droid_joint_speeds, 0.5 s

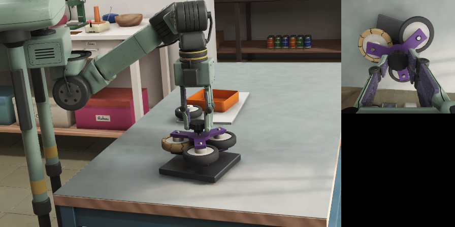R joints 7 120 86 81 61 98 -163, 553 -430 117, 0 0 -100, 95 -32 0, 37. Torso joints 554. Base. Camera 426 -1685 543, 5 95 -30, 99 -7 -7

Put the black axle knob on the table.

[-0.18, -0.05, -0.27, 0.15, 0.02, 0.16, 0.18, 0.78, -0.001, 0.000, 0.000, 0.000]
